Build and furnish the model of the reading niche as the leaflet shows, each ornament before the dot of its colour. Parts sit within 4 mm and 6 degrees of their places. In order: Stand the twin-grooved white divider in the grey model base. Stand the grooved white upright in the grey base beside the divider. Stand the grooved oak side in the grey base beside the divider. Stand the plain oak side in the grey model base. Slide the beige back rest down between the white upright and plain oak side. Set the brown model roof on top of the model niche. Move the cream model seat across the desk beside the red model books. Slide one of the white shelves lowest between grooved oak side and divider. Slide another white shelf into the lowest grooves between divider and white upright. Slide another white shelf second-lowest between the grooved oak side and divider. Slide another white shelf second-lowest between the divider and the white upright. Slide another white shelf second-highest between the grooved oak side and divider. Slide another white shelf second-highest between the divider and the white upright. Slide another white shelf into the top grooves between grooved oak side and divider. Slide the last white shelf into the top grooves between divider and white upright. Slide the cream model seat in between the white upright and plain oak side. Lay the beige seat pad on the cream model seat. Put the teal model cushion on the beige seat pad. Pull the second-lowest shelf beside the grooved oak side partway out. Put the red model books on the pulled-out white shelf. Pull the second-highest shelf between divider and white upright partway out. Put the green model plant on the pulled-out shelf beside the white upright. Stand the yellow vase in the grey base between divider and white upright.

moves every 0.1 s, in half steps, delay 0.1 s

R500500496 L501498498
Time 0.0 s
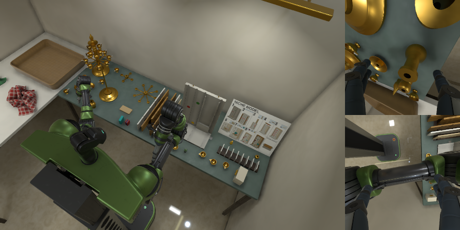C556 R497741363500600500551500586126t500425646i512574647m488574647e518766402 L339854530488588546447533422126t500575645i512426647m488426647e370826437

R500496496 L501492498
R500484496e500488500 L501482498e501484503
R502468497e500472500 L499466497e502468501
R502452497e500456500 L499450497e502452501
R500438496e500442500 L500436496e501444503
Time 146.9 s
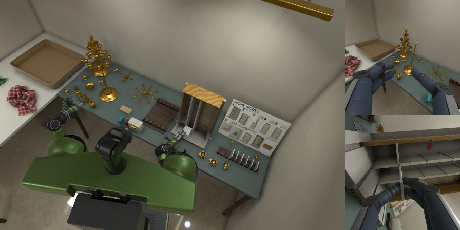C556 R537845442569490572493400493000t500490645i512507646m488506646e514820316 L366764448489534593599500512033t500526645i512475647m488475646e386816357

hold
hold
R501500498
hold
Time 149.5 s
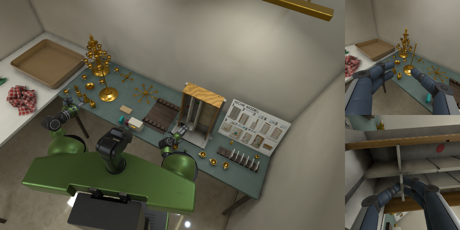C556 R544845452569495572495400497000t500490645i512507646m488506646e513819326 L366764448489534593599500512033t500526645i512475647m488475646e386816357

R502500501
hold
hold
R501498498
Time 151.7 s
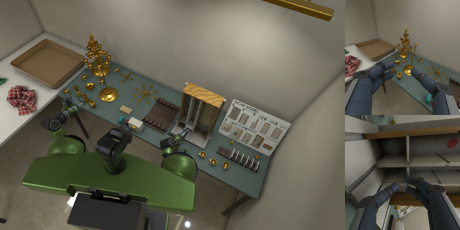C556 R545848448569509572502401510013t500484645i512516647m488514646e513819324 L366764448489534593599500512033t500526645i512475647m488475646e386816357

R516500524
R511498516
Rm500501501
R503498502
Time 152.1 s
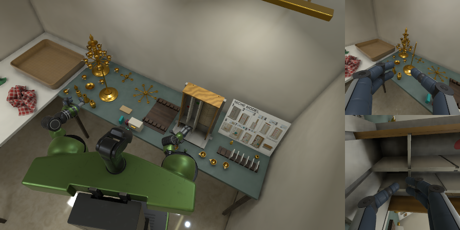C556 R547849452569510572503401511012t500484645i512513646m488514646e513819327 L366764448489534593599500512033t500526645i512475647m488475646e386816357

R503498502
Ri500502501
hold
hold
R492498483i500504502
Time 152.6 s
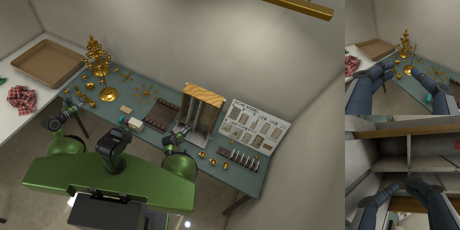C556 R547848452569510572502401511012t500484645i512512646m488515647e513819328 L366764448489534593599500512033t500526645i512475647m488475646e386816357

R487498464502500504500
R508494441507502519500
R544490430514504537500i500500499
R581486431521506553500i500499499
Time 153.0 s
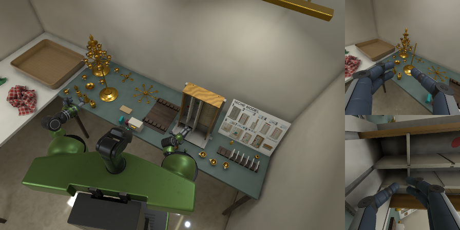C556 R546848448569511572505401510014t500484645i512516647m488515647e513820323 L366764449489535593599500512033t500526645i512475647m488475646e386816357

R605486434527508562500
R615492433532508565500
R618496425538508564500
R616500420541508563500
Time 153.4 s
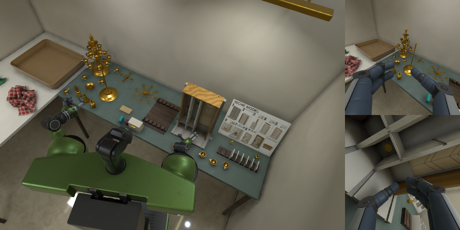C556 R564847435565525572542409494013t500484645i512515646m488515647e510819311 L366764448489534593599500512033t500526645i512475647m488475646e386816357

R617500415543510560500
R621494420544510558500
R626490428544508558500
R626490430544508558500
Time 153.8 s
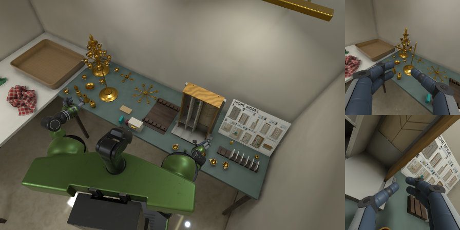C556 R580848424559530575566429476013t500484645i512515646m488515647e506819310 L366764448489534593599500512033t500526645i512475647m488475646e386816357

R625494425546508559500
R617506415546508559500
R607516404544508558500
R594530396542508557500
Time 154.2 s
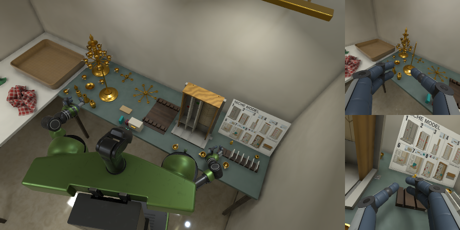C556 R603848411551530580585468458013t500484645i512515646m488515647e514820320 L366764448489534593599500512033t500526645i512475647m488475646e386816357

R584538399540508556500
R576542432533508545500
R567538471525506532500
R551530509513504517500
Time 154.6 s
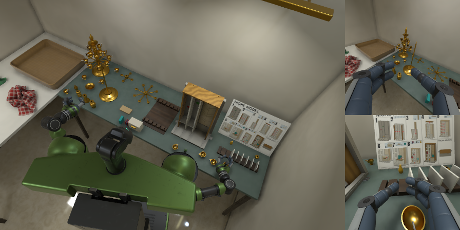C556 R617854396546527585587504451013t500484645i512515646m488515647e526819323 L366764448489534593599500512033t500526645i512475647m488475646e386816357

R537520528
R521512527
R510504518499500502500
R504500509
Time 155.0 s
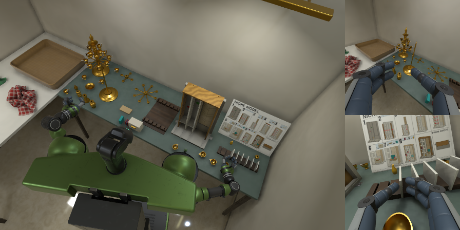C556 R623858400546526585586510451013t500484645i512515646m488515647e533817325 L367764448489534593599500512033t500526645i512475647m488475646e386816357

hold
hold
hold
hold
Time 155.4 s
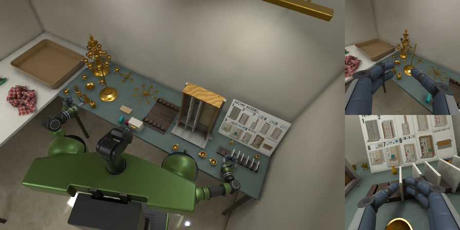C556 R623858401545526585586511451013t500484645i512515646m488515647e534817325 L366764448489534593599500512033t500526645i512475647m488475646e386816357

hold
hold
R498498499
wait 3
R498500499t500505500i500496500m500494499
hold
Ri500496500m500494500
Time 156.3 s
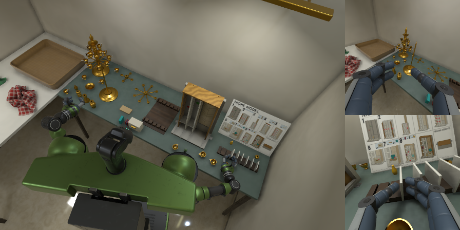C556 R623858401545526585586511451010t500486645i512513646m488513647e534817325 L366764448489534593599500512033t500526645i512475647m488475646e386816357

Rt500505500i500495500m500495500
Rt500499500m500496500
Rt500499500i500495500m500498500
Rt500502499i500500499
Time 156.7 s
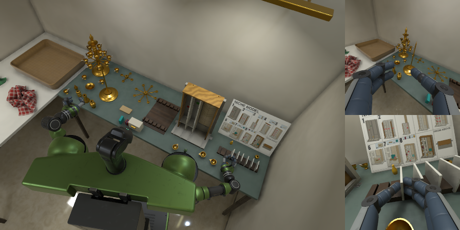C556 R623858401545526585586511451003t500488646i512508647m488508647e534817325 L366764448489534593599500512033t500526645i512475647m488475646e386816357

Rt500512495i500494497m500493497
Rt500520490i500489494m500487493
Rt500524487i500483492m500482491
R498488496t500522488
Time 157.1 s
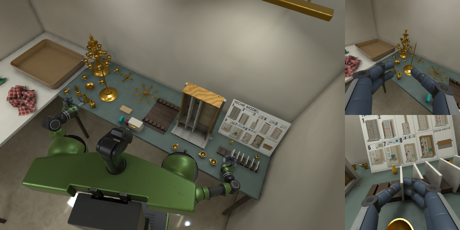C556 R623858401545526585586511451000t500491645i512508646m488507646e534817325 L366764448489534593599500512033t500526645i512475647m488475646e386816357

R495470490t500521489
R483450489496500495500
R467432493489500488500
R443430512476502478500
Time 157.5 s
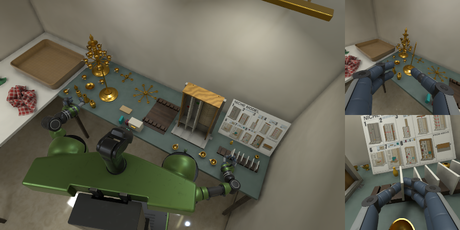C556 R622853400546527585586509450000t500491644i512508646m488507646e531818324 L367764448489534593599501512033t500526645i512475647m488475646e386816357

R418436536465502466500
R399446555456502458500
R387450559453502454500
R382450553453502454500
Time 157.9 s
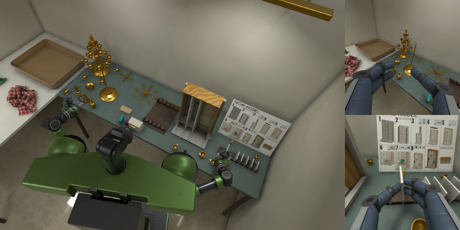C556 R606843407554536576584478451000t500491644i512508646m488507646e513820320 L366764448489534593599500512033t500526645i512475647m488475646e386816357

R377446541456502454500
R376444529459502453500
R375444519460500454500
R374446513466498453500
